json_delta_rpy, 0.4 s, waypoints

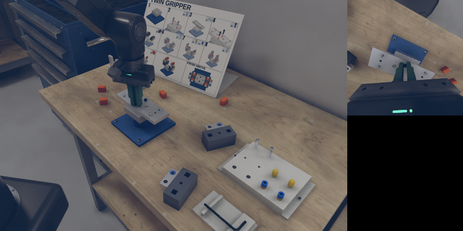R 475 -214 901, -1 0 -100, 14 99 0, 8. Base. Camera -166 -437 1386, 77 13 -63, 16 -99 -1

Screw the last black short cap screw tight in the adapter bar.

{"arm": {"position": {"x": 0.5, "y": 0.3, "z": 0.3}, "rotation": {"roll": 0.0, "pitch": 0.0, "yaw": 0.2}, "grip": 0.21}}
